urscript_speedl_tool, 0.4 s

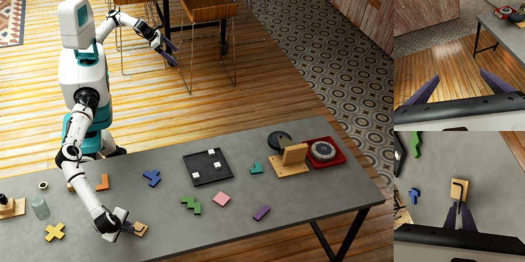R -297 1468 914, 14 86 49, -40 50 -77, 15. L -120 1257 1877, 67 74 3, 4 0 -100, 128. Base. Camera 2342, 0 70 71, 100 0 0

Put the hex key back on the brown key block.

speedl(in_tool([0.001, 0.000, -0.012, 0.00, 0.00, 0.00]), a=5) # right
rq_move(223) # right
speedl(in_tool([0.000, 0.000, 0.000, 0.00, 0.00, 0.00]), a=5) # left
rq_move(0) # left
set_base([0.000, 0.000, 0.000])
